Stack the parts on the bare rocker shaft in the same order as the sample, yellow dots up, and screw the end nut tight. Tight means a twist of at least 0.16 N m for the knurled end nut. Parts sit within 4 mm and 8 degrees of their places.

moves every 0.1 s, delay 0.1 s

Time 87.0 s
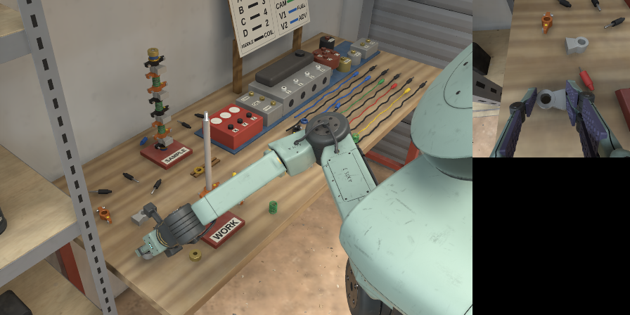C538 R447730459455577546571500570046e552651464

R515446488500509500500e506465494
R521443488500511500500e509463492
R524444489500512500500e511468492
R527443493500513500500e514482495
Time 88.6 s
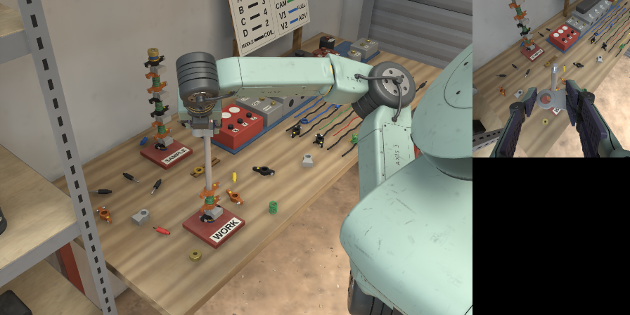C538 R483643473499577563600501502046e571615452

R503492529502513500500
R500499517502508500500
hold
hold
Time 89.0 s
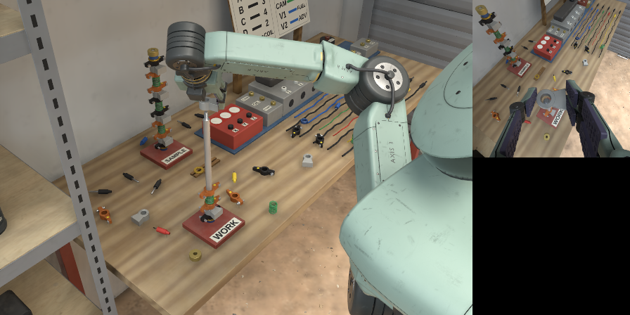C538 R486638486512577563598500482046e566612450

hold
R500513500e502509505
R500525500499500501500
R500530500
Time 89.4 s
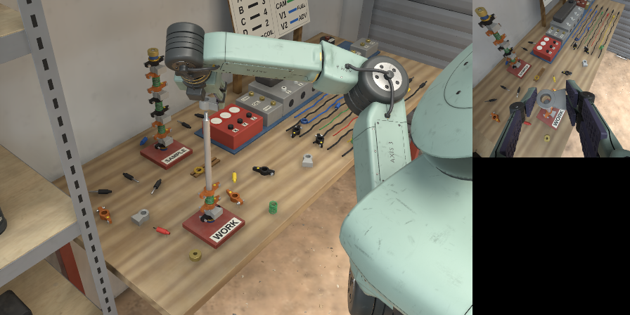C538 R486639486512576564598500482046e566613451

R500527500500501500500
R500536499500507500500
R500550499500514500500
R499556499499518500500
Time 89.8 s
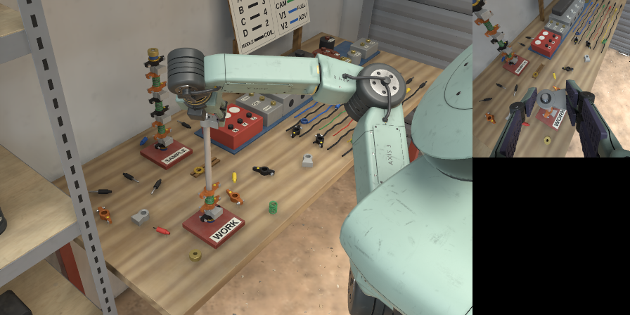C538 R486652486513576563598501478046e567618454

R499557498499518500500
R499557498500518500500
R499556499500518500500e477517506
R499556499500518500500e475516504
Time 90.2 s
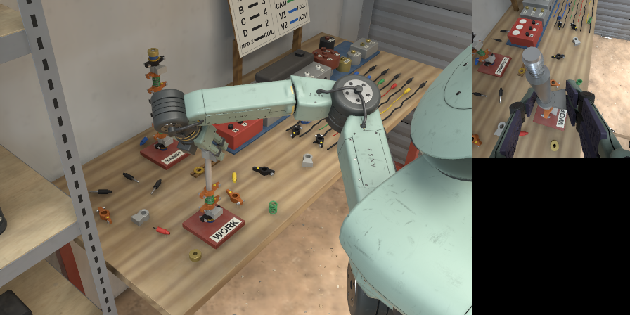C538 R485675485529577557589500454046e557627458

R499553498500517500500e477515503
R500540499500510500500e483507500
R500525500500504501500e492501499
R500509499e500501500
